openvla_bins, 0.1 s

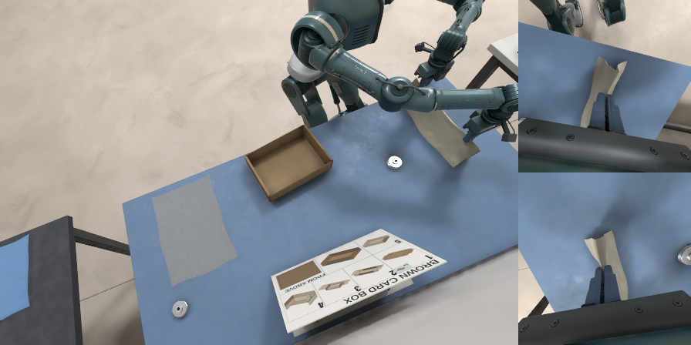R 728 -119 938, 12 42 90, -92 38 -6, 2. L 633 -331 1048, 10 42 90, 93 -37 7, 2. Base. Camera 1776, -11 -42 -90

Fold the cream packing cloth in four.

128 126 125 128 128 128 9 129 126 125 128 128 128 10 128 128 128
